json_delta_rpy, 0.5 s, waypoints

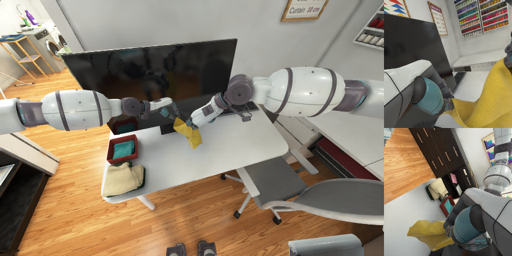R 517 -71 629, 45 12 -89, -34 94 -4, 0, tips 17 57 150, 26 66 153, 6 70 154. L 651 35 574, 4 -50 -86, -66 63 -40, 0, tips 21 -49 154, 29 -63 155, 9 -62 155. Base. Head -5 48. Camera 103 -7 1073, 67 -6 -74, -9 -100 0

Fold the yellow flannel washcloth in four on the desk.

{"right": {"position": {"x": -14.7, "y": 13.6, "z": -23.3}, "rotation": {"roll": 2.2, "pitch": -5.1, "yaw": -1.9}, "thumb": {"thumb_x": 8.6, "thumb_y": 24.5, "thumb_z": -12.1}, "index": {"index_x": 2.5, "index_y": -19.4, "index_z": -8.8}, "middle": {"middle_x": 0.5, "middle_y": -9.8, "middle_z": -5.2}}, "left": {"position": {"x": -5.5, "y": 12.3, "z": 14.9}, "rotation": {"roll": 10.2, "pitch": -5.2, "yaw": -7.0}, "thumb": {"thumb_x": 4.8, "thumb_y": -37.3, "thumb_z": -17.6}, "index": {"index_x": -1.0, "index_y": 26.4, "index_z": -12.5}, "middle": {"middle_x": -1.1, "middle_y": 12.9, "middle_z": -7.3}}}
